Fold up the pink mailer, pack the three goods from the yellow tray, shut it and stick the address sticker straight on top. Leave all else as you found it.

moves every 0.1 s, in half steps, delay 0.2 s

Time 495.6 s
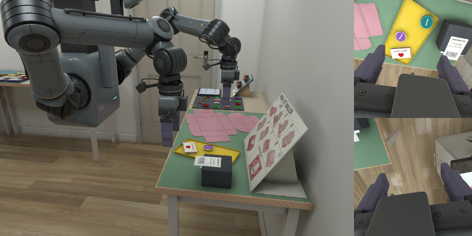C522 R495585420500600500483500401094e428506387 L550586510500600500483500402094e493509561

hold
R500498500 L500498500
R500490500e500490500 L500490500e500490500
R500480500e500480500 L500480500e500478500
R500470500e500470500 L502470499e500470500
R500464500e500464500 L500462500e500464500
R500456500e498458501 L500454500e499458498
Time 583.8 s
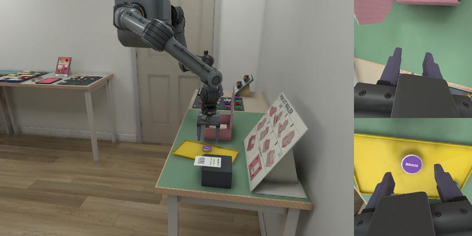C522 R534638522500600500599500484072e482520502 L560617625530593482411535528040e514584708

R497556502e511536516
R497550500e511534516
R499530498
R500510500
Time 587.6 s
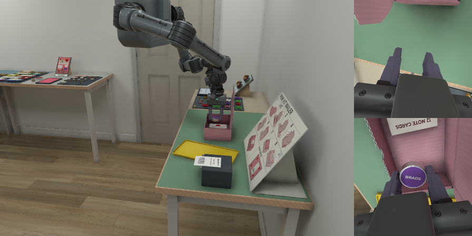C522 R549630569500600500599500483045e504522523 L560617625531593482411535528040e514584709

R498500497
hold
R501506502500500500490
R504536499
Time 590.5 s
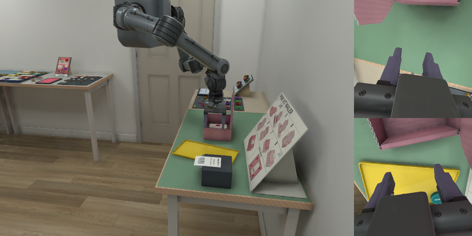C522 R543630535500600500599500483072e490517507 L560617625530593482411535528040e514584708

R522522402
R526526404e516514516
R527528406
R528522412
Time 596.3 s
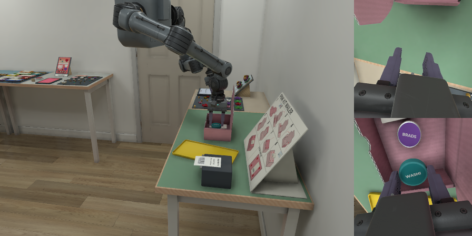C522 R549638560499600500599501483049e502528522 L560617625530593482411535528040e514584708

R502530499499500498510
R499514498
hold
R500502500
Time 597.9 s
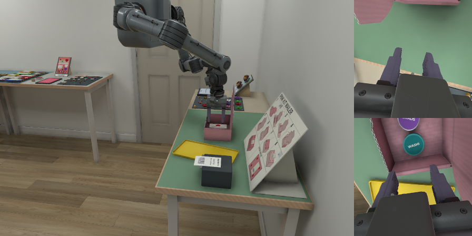C522 R546627551501600503599500483052e494520512 L561617625530594482410534528040e514584708

R533436435509500499500 L539480480490494527500
R552430452509500499500 L542478480488494525500
R563430471509500499500 L542478480490494524500e517500430
R566446510506500498500 L541478479490494524500e513496425
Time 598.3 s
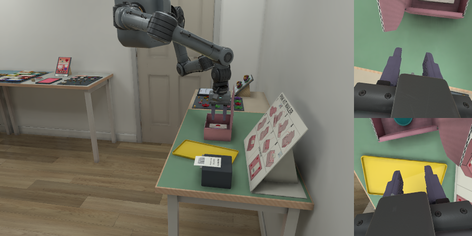C522 R549615533502600509599500483040e486512504 L568613620513596475404519522040e512588692

R564464543 L538480481490494524500e499496418
R542482539 L522488490493496515500e491498442
Le493500480
R497502500 L498502501500500500500
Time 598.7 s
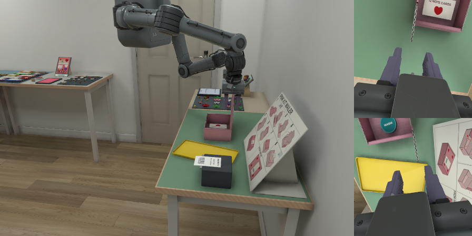C522 R563603534503599514599499484040e494507509 L578608616496594467401502517040e514587675

hold
R501504502 L500500497
R502526506 L496506483
R501546512 L493514469
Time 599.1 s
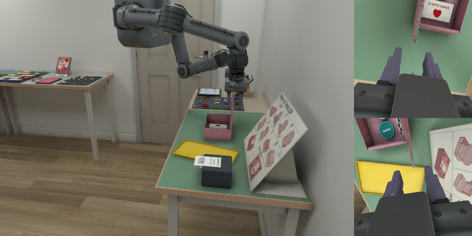C522 R565602536503599514599499483040e495507511 L578608615494594466401499516040e513587673

R500544510 L493520473
R502532506 L497522485
R503528505500500500500 L499522491
R501526504 L497522492
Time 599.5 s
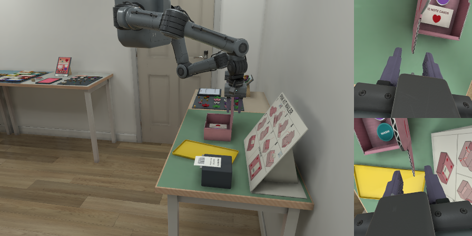C522 R565610537503599514599500483040e497512512 L577611611494594466401500516040e511587669

R500516503 L497514495
hold
hold
R500498500500500500460 L501500502500500500460
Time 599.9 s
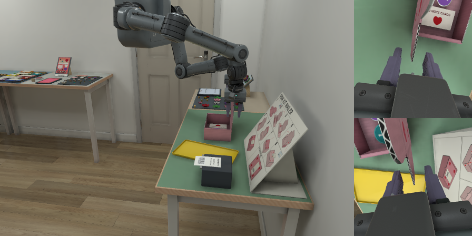C522 R565615538502599514599500483040e498515514 L577615609494594466401500516040e509587667

L500500500
R500500500
hold
hold
hold
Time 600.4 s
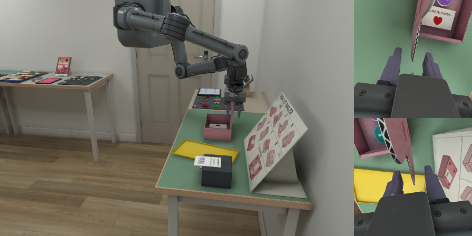C522 R565615538503599514599500483040e498515514 L577615609494594466401500516037e509587667

hold
hold
hold
hold
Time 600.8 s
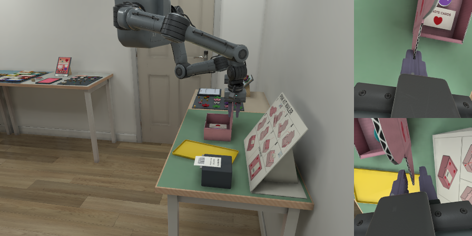C522 R565615538503599514599500483016e498515514 L577615609494594466401500516002e509587667

R500500500500502500500 L500500500500496500500
R496500501500516500500 L496500501500484500500
R490500502500530500500e485500486 L488500501500470500500
R485500503500536500500 L484500499500464500500
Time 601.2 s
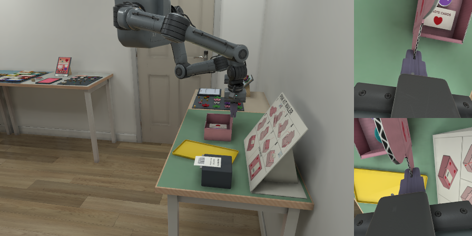C522 R565615538502599514599500483002e498515514 L577615609494594466401500516002e509587667

R486500505500536500500 L484500499500464500500e494506526
R487500506500536500500 L486500498500464500500e500506527
R489500508500536500500 L486500498500464500500e498504526
R489500508500536500500 L485500496501464502500e501502526
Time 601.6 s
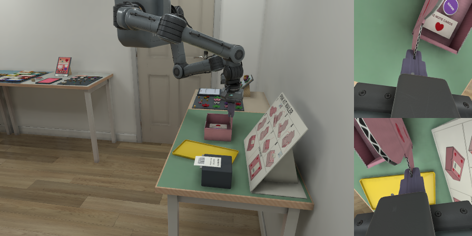C522 R562615539506599513591500459002e494516510 L574615609503594466400500490002e506588671

R489500508500536500500 L487500495501464502500e508502526
R490500510500536500500 L487500495500464500500e517500527
R491500511500536500500 L488500494500464500500e520498528
R491500511500536500500 L490498492501464502500e522498528
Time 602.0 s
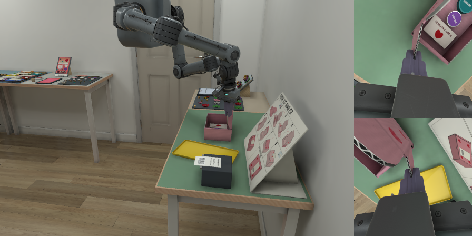C522 R560615541509599511579500438002e490518508 L571615608511594468406500466002e506589677

R491500511500536500500 L489500491501466502500e531494530
R494500512500536500500 L489500491500464500500e538492527
R494500512500536500500 L488500489500464500500e544488525
R495500513500536500500 L489500488500464500500e555484520
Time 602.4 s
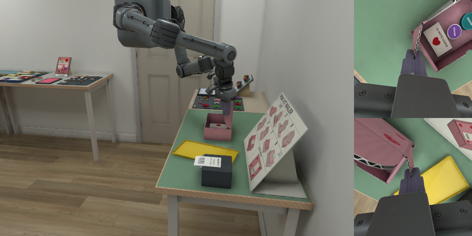C522 R558615543512599508556500417002e488520507 L568615607521594473421500439002e511588683

R495502513500536500500 L492500489500464500500e559480515
R495502513500536500500 L492500489500464500500e556480510
R495502513500536497500 L491500487499464498500e558476503
R493502515501534494500 L489502488497466495500e567470497
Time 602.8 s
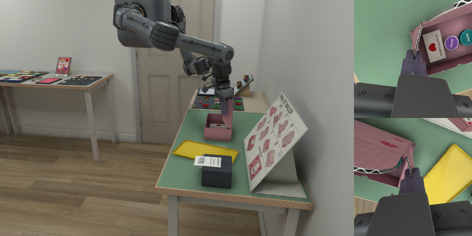C522 R556615546514599504530500405002e488522507 L566615604528594480440500420002e523585688

R491504516500534490500 L486502488497466492500e570464492
R489508515500532486500 L485504489496468488500
R486512515499528481500 L483508490495470482500
R485514513500526478500 L479512491492472479500
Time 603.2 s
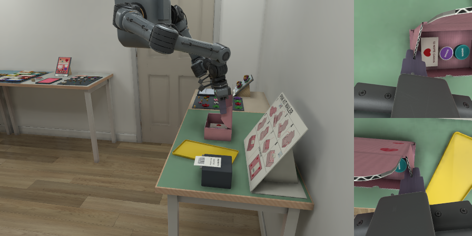C522 R555615549519598500504499400002e487525507 L563616601536592487464501407002e538578688

R484516511500524476500 L479514491491476477500
R484518511500518473500 L478516493490482475500
R482522510500514468500 L478520496489486471500
R481526508499508467500e443522481 L478522500493492469500
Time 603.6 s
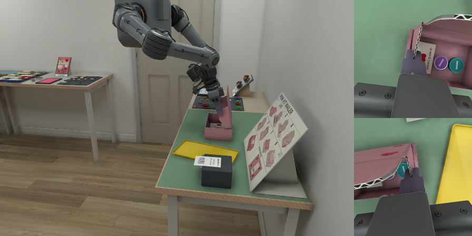C522 R552617552535594494483500402002e479530504 L559618599553584492485500401002e553566681

R480526507497502468500 L480522502494496467500
R482526503495498472500 L484522501495500469500e500460417
R485526503494496475500 L487520502497502471500e489476432
R487526502493496476500 L488520504498502472500e482488439
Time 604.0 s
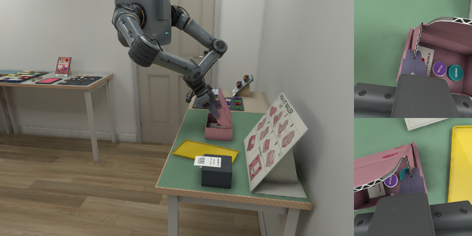C522 R548622554557581490476505403002e467535500 L555623599572569491491497400002e562552663

R487526499491496477500e500528510 L488520504499504474500e477498446
R488526496491494477500e497540517 L491520504500504473500e476504458
R490518497492496486500e498530514 L492514503499504481500e481506477
hold
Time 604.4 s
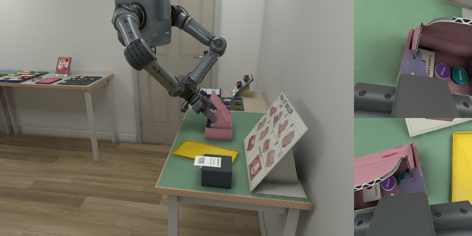C522 R546626554573567487479504402002e464538500 L553627600585551488488497401002e558548650

hold
hold
R500504500498498501528
hold
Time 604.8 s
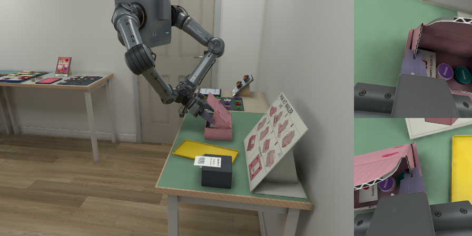C522 R544628554578561486480503402002e464542502 L552629600588545486486498401002e556549647

R500504500
hold
hold
hold
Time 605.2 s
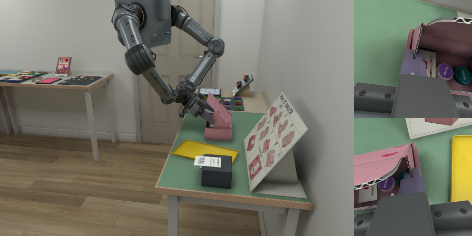C522 R544628554578561487481503402002e464542502 L552629600589544486486498401002e556549647

R503500500500500500500
R502500499
R500498500
R473476507e470504492
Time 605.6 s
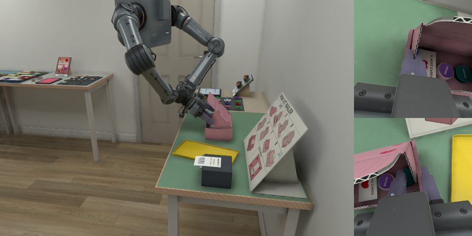C522 R544629554578562487481502402030e464542502 L552629601588545486486498401002e556549647

R445446516500500500540e434510485
R451436517492492506540e443494481
R481438515482482510540e478468479
R503438515479476512540
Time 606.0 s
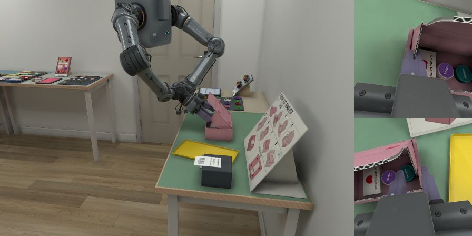C522 R538623555577562487481503402030e457543500 L552629601588545487486498401002e556549647

R507442517479474515540
R505448514480476514537
R504454512482480513500
R504460512485482513500
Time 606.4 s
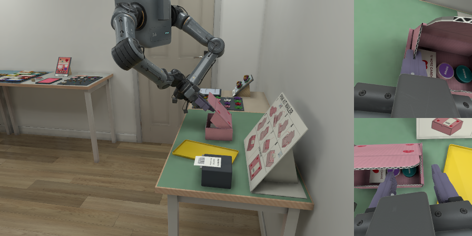C522 R536610559573567490498487401070e454535496 L552629600588545487486498401002e556549647

R504460512486482512500e523482498
R501462509485482510500e545476505
R504466509484482511500e568476511
R518470512480480514500e593480521
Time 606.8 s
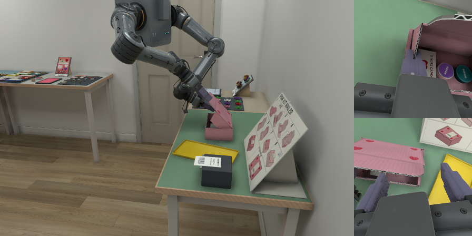C522 R537599562569572492514476404094e455530494 L552629601589545487486498401002e556549647

R533476516479476515500e599476533
R541484517478476518500
R547496518478478518500
R548516513484484511500
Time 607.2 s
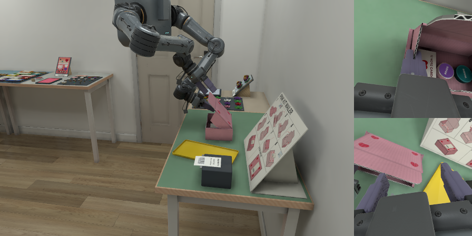C522 R541592564564577492531464412094e472524498 L552629601589545487486498401002e556549647

R538534505492490506500
R504542502
R476540504
R466538507
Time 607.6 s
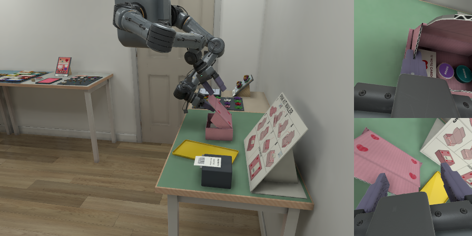C522 R551595567558581490546458422094e484523505 L552629601589545487486498401002e556549647

R467538506
R469540505e483516497
R472538505 L501498502501498502500
R479510505501498512500
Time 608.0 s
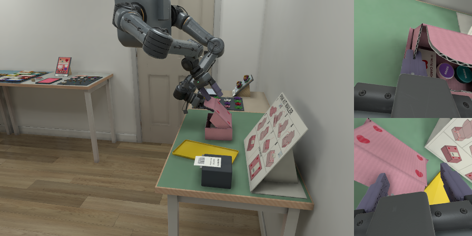C522 R547602568558581490545458422093e481529504 L552629600589543486486497401002e556549646

R485482503503498522500
R491464501504500527500e544456513
R493464500503500525500e545440512
R497476500501500516500e527458508
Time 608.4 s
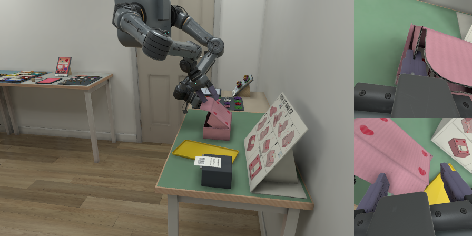C522 R542604569552585492549463421094e482529505 L552629601589544486486498401002e556549646

R499492498
hold
hold
R504506499498498494500
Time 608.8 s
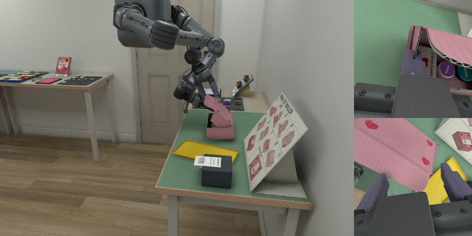C522 R541599569542591493553470420094e488520506 L552629601589544487486498401002e556549647

R508512497499498488500 L500500500500500500528
R507514495500496486500
R507514495499496488500
R505508497500498493500
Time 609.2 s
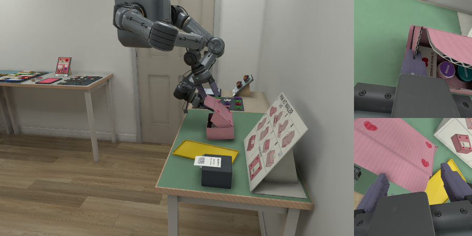C522 R542601569545589493552467421094e486522506 L552629601589544487486498401002e556549647

hold
hold
L497498502500500500470
L474480516503504500500e509486499
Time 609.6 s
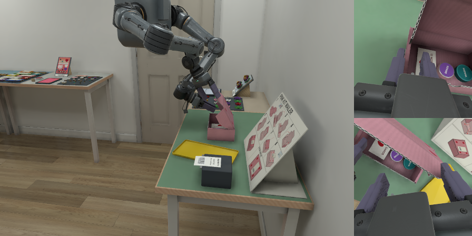C522 R543602568551586494551464422094e482524504 L552629601589544487486498401029e556549647

L458462534505510504500e523470506
L483458553510520508500e549454539
L519464562514528510500e568440577
L541472545517530510500e564438587
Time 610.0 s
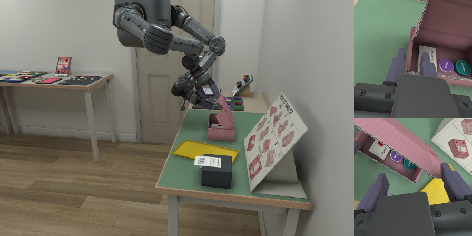C522 R543602568551586494551464422094e482524504 L547625604588546484483499402022e558546647

L545480515517530510500e551438577
L548486496515532511500e538442576
L551486493516532513500e534448591
L554486494518532512500
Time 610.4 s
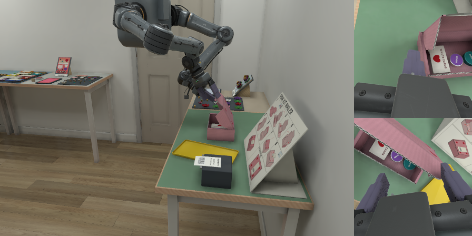C522 R543602568551586494551464422094e482524504 L554618613579555471461509408000e572533664

L550486492518532512500
L544490486515532511500
L542494483515532511500e474530616
L537498476515532511500
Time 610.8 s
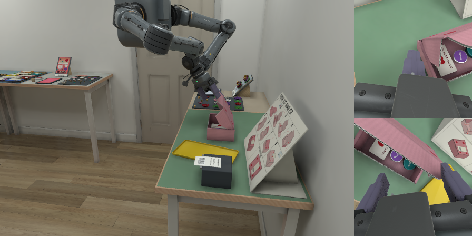C522 R543602568551586494551464422094e482524504 L565615611565566462439516423000e576527689

L530504474517532510500
L520508469518532512500
L519510467518532512500
L519510467516530513500
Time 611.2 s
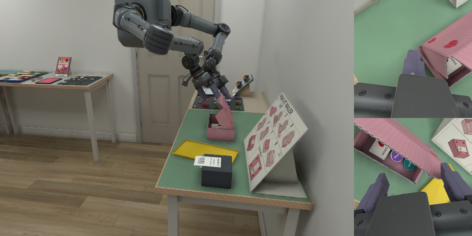C522 R543602568551586494551464422094e482524504 L573615606549575456420518442000e572531705

L518510466516530513500
L518508466517532510500e514476451
L519510467517532510500
L519508467516532513500
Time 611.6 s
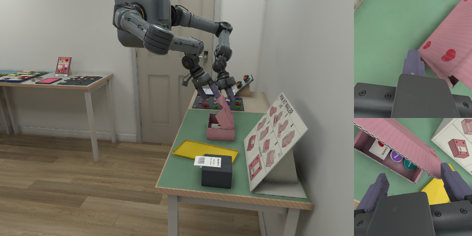C522 R543602568551586494551464422094e482524504 L577617599531585457408516465000e575528698

L518508466516532513500
L516512467517532510500
L511518463517530510500
L502538447511522509500
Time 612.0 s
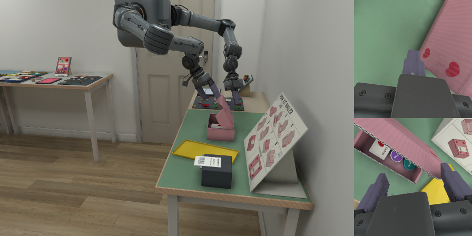C522 R543602568551586494551464422094e482524504 L581619592513592463401511491000e577524686

L492560430506512505500
L484576428505508504500
L482576437504508502500e459540407
L480560465
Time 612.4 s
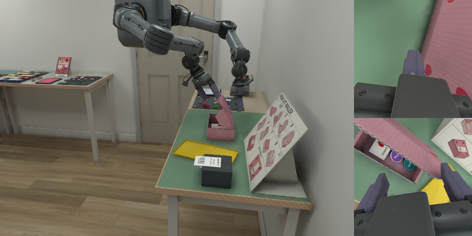C522 R543602568551586494551464422094e482524504 L582627580501596470401504509000e574527666

L477538492
L486520505
hold
hold
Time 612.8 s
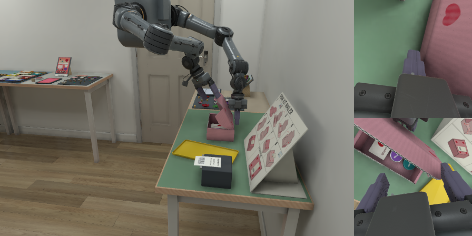C522 R543602568551586494551464422094e482524504 L578640571499596472401503513000e567534653

hold
R506506498498498487500 L491500501
R510512498496496473500 L484500501
R500516497494496475500e452516480 L485502503
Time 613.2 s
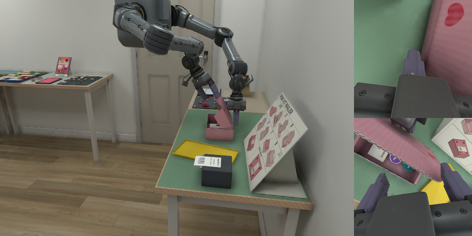C522 R543602568551586494551464422094e482524504 L577641572499596472401503513000e567535654

R496518501495498479500e464504484 L496502501
R494522502497500482500
R492530499500502486500
R493536497500500490500
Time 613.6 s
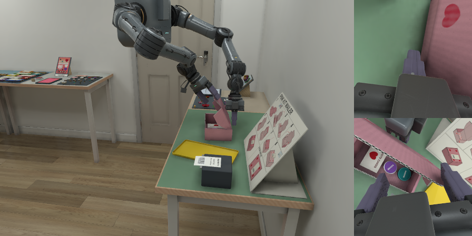C522 R544606568565576492546453425094e473528500 L575641572499596472401503513000e568535654

R496540498500500493500e522504511
R502542499500500493500e518520515
R504542499500500493500e510530515
R509538499e499536513
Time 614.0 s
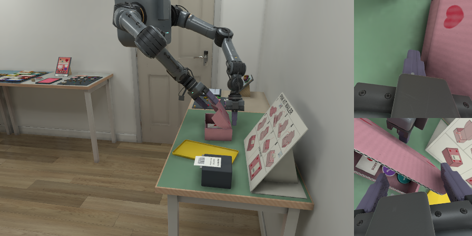C522 R543612567571570491541448425094e476527501 L575641572499596472401503513000e568535654

R511536502501498509500e480532502
R514532502504498519500
R516528501506498525500
R515528504506498530500
